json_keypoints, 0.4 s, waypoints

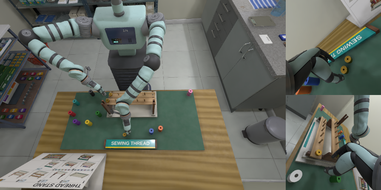R 389 -160 154, 0 0 -100, 49 87 0, 20, tips 13 17 105, 13 62 105, 5 36 62. L 624 35 63, -1 0 -100, -96 -26 1, 31, tips 13 -9 104, 13 -69 105, 5 -36 63. Base. Camera 830 178 913, -48 -5 -88, -1 100 -5
{"right": {"points": [388.7, -160.1, 273.9, 379.3, -177.6, 153.9, 398.9, -142.6, 153.9], "thumb": [12.6, 16.6, 104.6], "index": [12.7, 62.5, 105.0], "middle": [5.4, 36.2, 62.4]}, "left": {"points": [624.7, 35.2, 183.1, 599.6, 28.1, 63.3, 648.6, 41.4, 62.9], "thumb": [12.8, -9.4, 104.4], "index": [12.8, -69.2, 105.1], "middle": [5.2, -36.4, 62.8]}, "base": [0.0, 0.0, 0.000]}

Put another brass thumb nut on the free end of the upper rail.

{"right": {"points": [388.4, -158.7, 273.9, 379.0, -176.8, 153.9, 398.9, -141.3, 153.9], "thumb": [12.7, 16.7, 104.6], "index": [12.6, 62.6, 105.9], "middle": [5.4, 36.3, 62.2]}, "left": {"points": [624.5, 36.4, 180.5, 600.1, 29.1, 60.6, 649.4, 41.6, 60.5], "thumb": [12.9, -9.3, 104.4], "index": [12.9, -69.3, 105.1], "middle": [4.6, -36.4, 62.4]}, "base": [0.2, -0.7, 0.000]}
